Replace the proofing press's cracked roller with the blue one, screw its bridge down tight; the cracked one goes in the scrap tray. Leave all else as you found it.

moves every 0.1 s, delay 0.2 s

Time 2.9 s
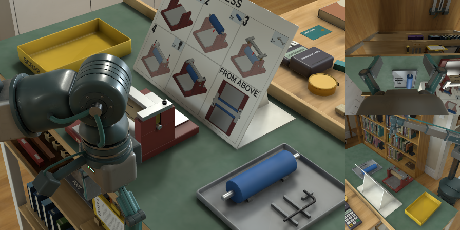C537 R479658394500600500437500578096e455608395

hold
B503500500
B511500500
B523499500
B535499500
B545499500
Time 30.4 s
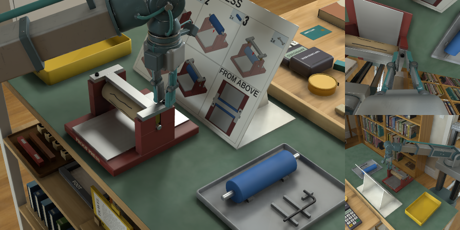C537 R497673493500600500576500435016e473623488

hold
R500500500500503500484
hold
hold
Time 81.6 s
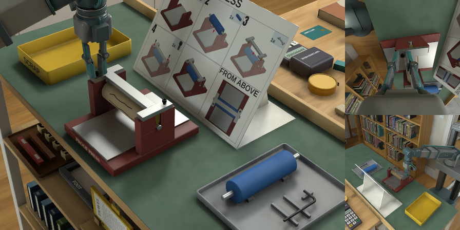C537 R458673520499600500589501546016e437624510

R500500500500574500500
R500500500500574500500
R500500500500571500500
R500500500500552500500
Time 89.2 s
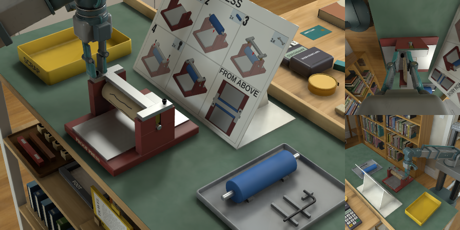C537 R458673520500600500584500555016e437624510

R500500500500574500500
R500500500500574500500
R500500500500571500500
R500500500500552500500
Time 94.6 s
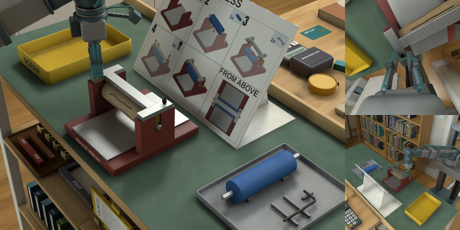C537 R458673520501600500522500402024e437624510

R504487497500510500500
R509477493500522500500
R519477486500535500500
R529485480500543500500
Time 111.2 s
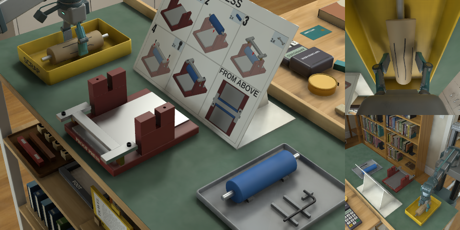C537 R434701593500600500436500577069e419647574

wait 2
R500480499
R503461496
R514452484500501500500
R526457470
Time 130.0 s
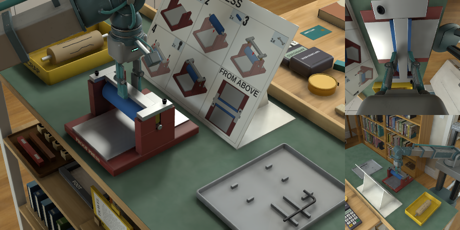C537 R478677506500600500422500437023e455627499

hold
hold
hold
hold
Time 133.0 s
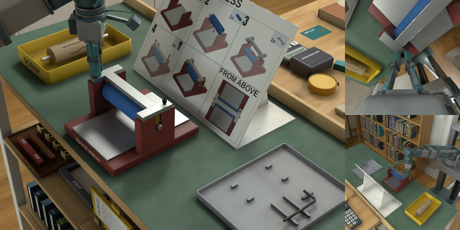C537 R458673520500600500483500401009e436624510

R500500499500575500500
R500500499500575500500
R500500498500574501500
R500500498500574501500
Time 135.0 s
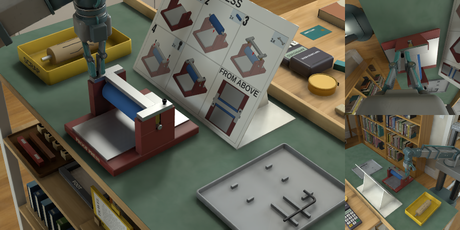C537 R458673520500600500593500536008e437624510

R499500499500574500500
R499500499499571500500
R499500499499552500500
R499500499500529500510
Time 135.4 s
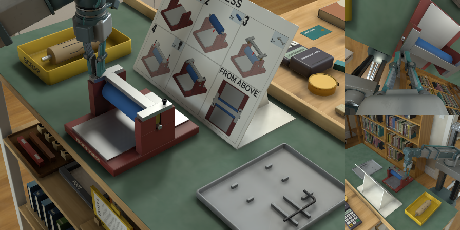C537 R458673520500600501589500455008e437624510

R499500499500511500508
hold
hold
hold
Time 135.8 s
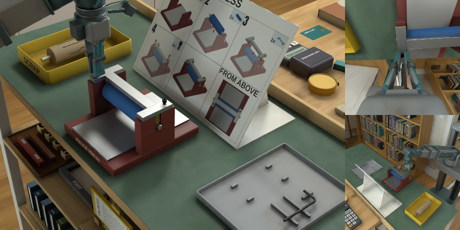C537 R458673520500600501560500420009e437624510

hold
hold
hold
R500500500500477500500
R500500500500454500500
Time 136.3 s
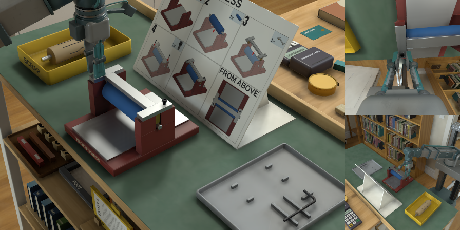C537 R458673520500600500560500420016e436624510

R500500500500435500500
R500500500500428500500
R500500500500426500500
R500500500500426500500
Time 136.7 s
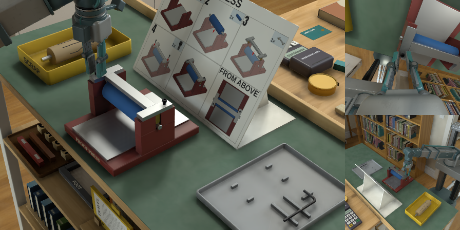C537 R458673520500600500591500457016e437624510

R500500500500426500500
R500500500500425500500
R500500500500425500500
R500500500500425500500
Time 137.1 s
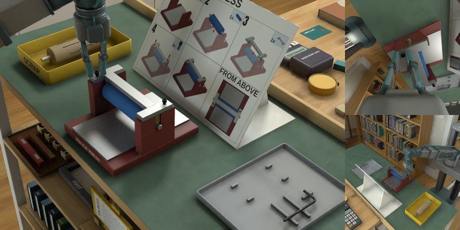C537 R458673520500600500592500538016e437624510

R500500500500425500500
R500500500499425500500
R500500500499426500500
R500500500500426500500
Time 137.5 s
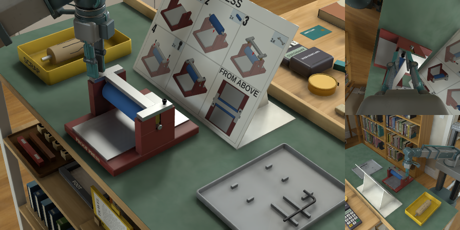C537 R458673520500600500533500594016e437624510

R500500500500426500500
R500500500500425500500
R500500500500425500500
R500500500500425500500
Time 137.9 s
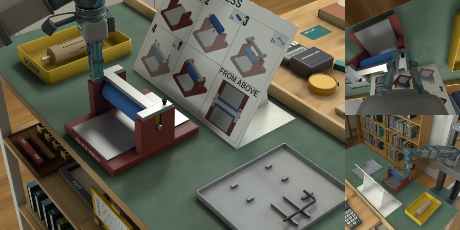C537 R458673520500600500452500588016e437624510

R500500500500425500500
R500500500500425500500
R500500500500426500500
R500500500500426500500
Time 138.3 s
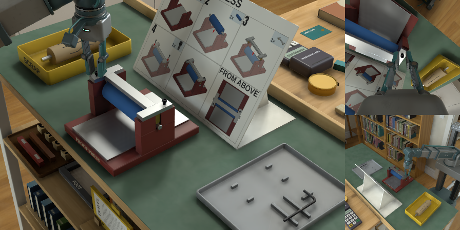C537 R458673520500600500403500523016e436624510

R500500500500426500500
R500500500500425500500
R500500500500425500500
R500500500500425500500
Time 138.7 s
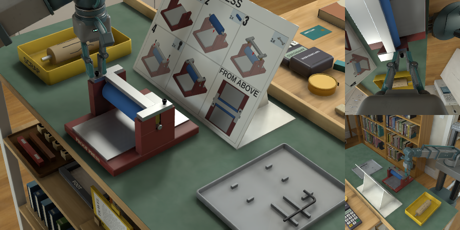C537 R458673520500600500417500444016e436624510

R500500500500425500500
R500500500500429500500
R500500500500449500500
R500500500500471500500
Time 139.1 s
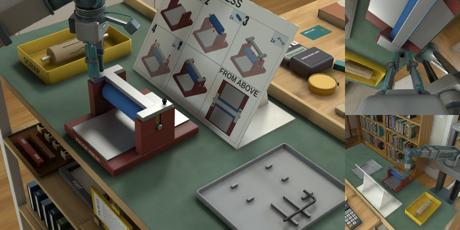C537 R458673520500600500487500401016e437624510

hold
R500500500500497500484
hold
hold
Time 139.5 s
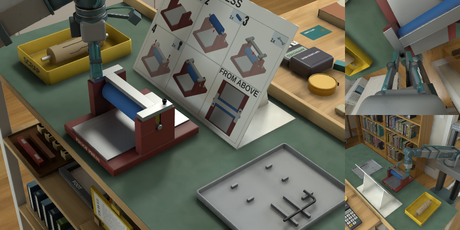C537 R458673520500600500522500402016e437624510

hold
hold
hold
hold
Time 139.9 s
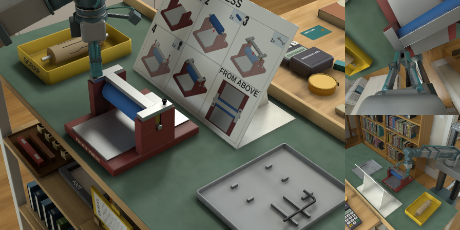C537 R458673520500600500522500402009e437624510

hold
R500500500500523500500
R500500500500546500500
R500500499500565500500
R500500499500572500500
R500500499500574500500
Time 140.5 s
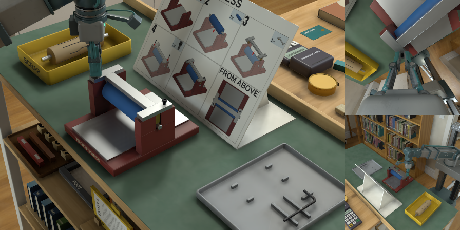C537 R458673520500600500493500400009e437624510

R500500499500575500500
R500500499500575500500
R500500499500575500500
R500500499499574500500
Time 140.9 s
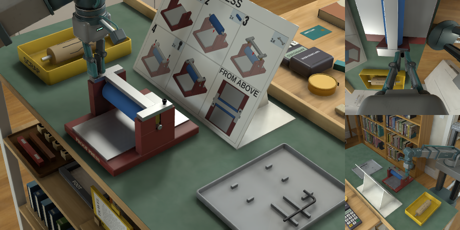C537 R458673520500600501422501437009e437624510

R500500498499574500500
R499500498499575500500
R499500498500575500500
R499500498500575500500
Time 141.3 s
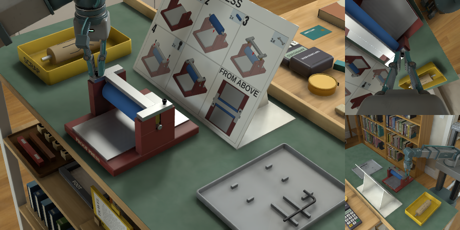C537 R458673520501600500401501516009e436624510

R499500498500575501500
R499500498500575501500
R498500499500575501500
R498500499500574501500
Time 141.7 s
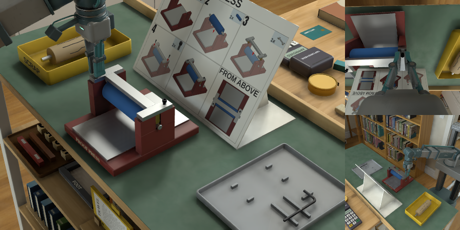C537 R458673520501600500446500584009e437624510

R498500499500574501500
R498500499500574501500
R498500499500575500500
R498500499500575500500
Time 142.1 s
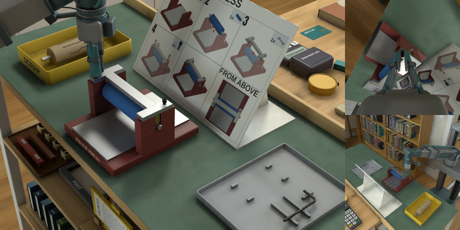C537 R458673520500600500526500597009e437624510

R498500500500575500500
R498500500500574501500
R499500500500574501500
R499500500500574501500
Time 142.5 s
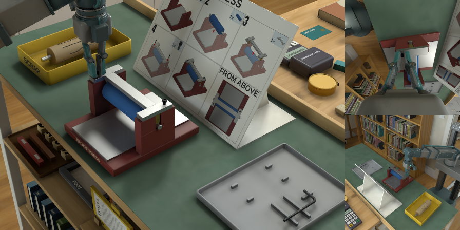C537 R458673520500600500589500545009e437624510

R499500500500575500500
R499500500500575500500
R499500500500571500500
R499500500500551500500
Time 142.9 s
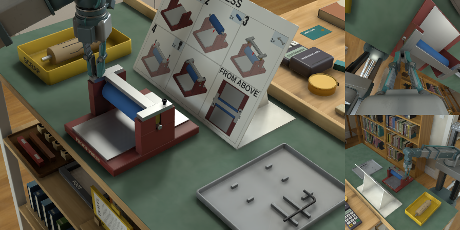C537 R458673520500600500593500464009e437624510

R500500500500529500510
R500500500500511500507
hold
R500500500
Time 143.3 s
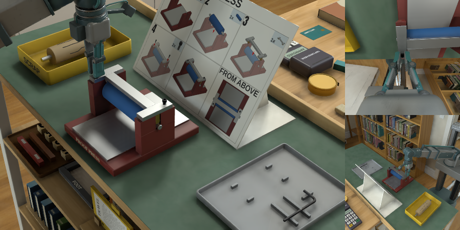C537 R458673520500600500561500421010e437624510

hold
R500500500500500500500
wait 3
R500500500500477500500
R500500500500454500500
R500500500500435500500
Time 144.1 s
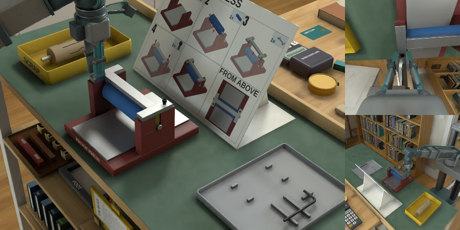C537 R458673520500600500560500420016e437624510

R500500500500428500500
R500500500500426500500
R500500500500425500500
R500500500500425500500
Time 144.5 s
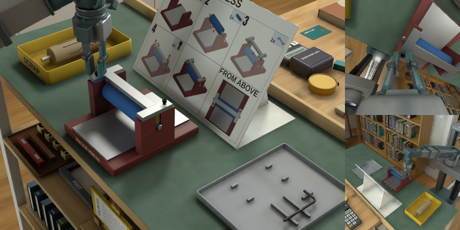C537 R458673520500600500597500477016e437624510

R500500500500425500500
R500500500500426500500
R500500500500426500500
R500500500500426500500
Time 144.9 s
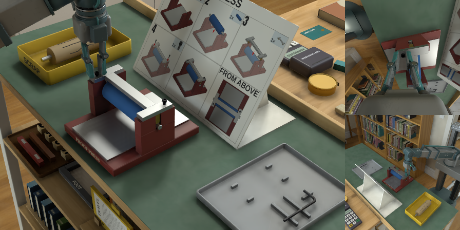C537 R458673520500600500582500557016e437624510

R500499500500425500500
R500499500500425500500
R500500500500425500500
R500500500500425500500
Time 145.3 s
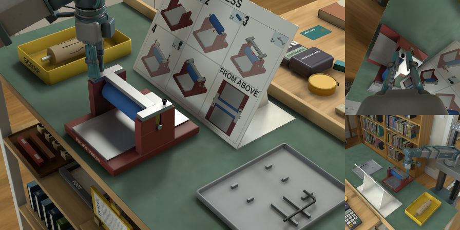C537 R458673520500600500513500599016e437624510

R500500500500425500500
R500500500500426500500
R500500500500426500500
R500500500500426500500
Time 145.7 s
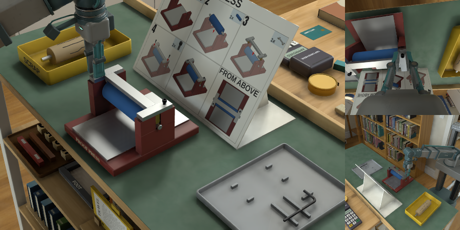C537 R458673520500600500435500576016e436624510

R500500500500425500500
R500500500500425500500
R500500500500425500500
R500500500500425500500
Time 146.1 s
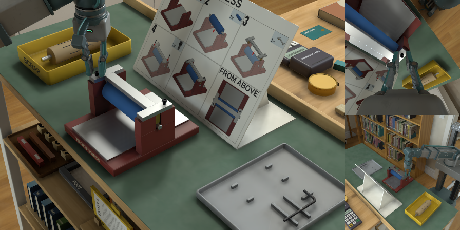C537 R458673520500600500400500503016e437624510

R500500500500425500500
R500500500500426500500
R500500500500426500500
R500500500500426500500
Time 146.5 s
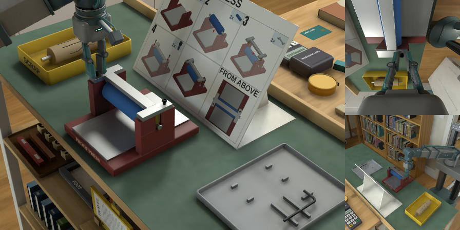C537 R458673520500600500431500427016e437624510

R500500500500429500500
R500500500501448500500
hold
hold
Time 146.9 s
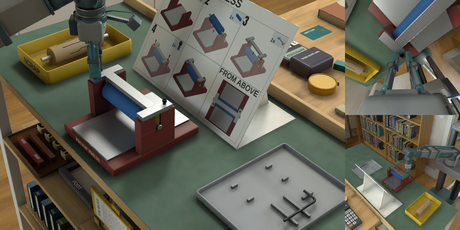C537 R458673520500600500505500400016e437624510

R500500500500497500484
hold
hold
hold
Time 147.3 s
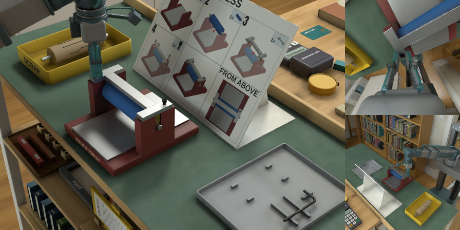C537 R458673520500600501522501402015e437624510

hold
hold
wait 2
R500500500500523500500
R500500500500546500500
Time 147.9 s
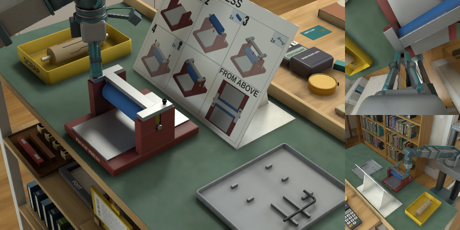C537 R458673520500600501522501402008e437624510

R500500500500565500500
R500500499499572500500
R500500499499574500500
R500500499499574500500
